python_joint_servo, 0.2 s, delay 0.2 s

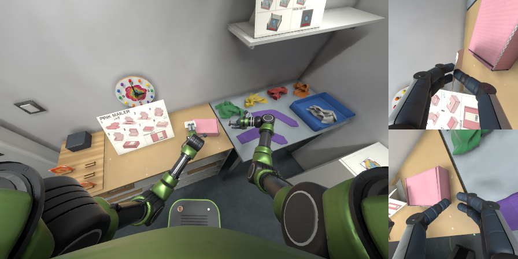R joints 23 24 67 71 -96 68, 649 -264 921, 37 45 -82, 2 -88 -47, 13, tips 0 -16 146, 12 15 147, -12 15 147. L joints -33 3 98 -23 -75 44, 609 30 961, 95 15 -27, -27 -6 -96, 0, tips 0 8 144, 12 -5 146, -12 -5 146. Torso joints 693. Base. Camera 105 0 1686, 55 1 -83, 1 -100 0
right.servo_j([0.398, 0.414, 1.165, 1.241, -1.680, 1.179])
right.gripper.move(0.013)
right.move_thumb(0.000, -0.016, 0.146)
right.move_index(0.012, 0.015, 0.147)
right.move_middle(-0.012, 0.015, 0.147)
left.servo_j([-0.584, 0.051, 1.714, -0.395, -1.313, 0.770])
left.gripper.move(0.000)
left.move_thumb(0.000, 0.008, 0.144)
left.move_index(0.012, -0.005, 0.146)
left.move_middle(-0.012, -0.005, 0.146)
torso.move(0.693)
base.move(0.000, 0.000, 0.000)

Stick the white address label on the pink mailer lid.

left.servo_j([-0.708, 0.238, 1.381, -0.498, -1.131, 0.865])
left.move_thumb(0.000, 0.001, 0.142)
left.move_index(0.012, 0.002, 0.143)
left.move_middle(-0.012, 0.002, 0.142)
